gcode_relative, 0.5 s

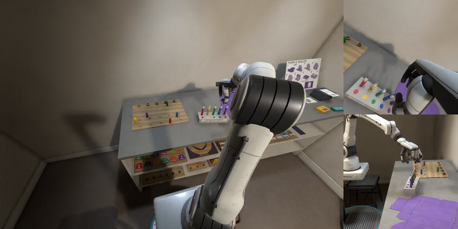R 617 -371 1002, 2 -10 -99, 96 -26 5, 21, tips 24 37 154, 24 97 156, 9 62 106, -14 57 94, -30 56 85. Base. Camera 21 135 1519, 70 -17 -69, -24 -97 0

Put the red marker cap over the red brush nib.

G91 G1 X12.1 Y112.2 Z-29.4 A0.1 B0.8 C-7.9 S20.4
